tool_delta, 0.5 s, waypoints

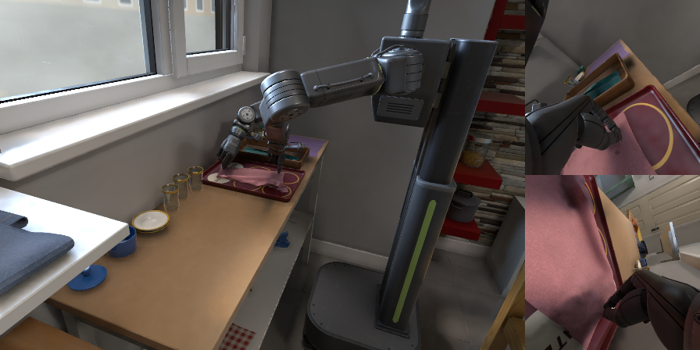R -118 482 1073, -45 89 1, -4 -1 -100, 0, tips 12 33 104, 16 41 105, 5 37 57, -8 34 51, -18 34 46. L 85 482 1064, 0 100 1, -7 1 -100, 0, tips 12 -35 104, 14 -44 105, 5 -36 57, -8 -35 51, -18 -34 46. Base. Camera 514, 2 43 90, 100 -5 0

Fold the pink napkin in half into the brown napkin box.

R499499501501499502505t500493500i497512500m500500505r500499504l500499504 L499498501500500500505t500509500i498491500m500500504r500502504l500501503 B500500500
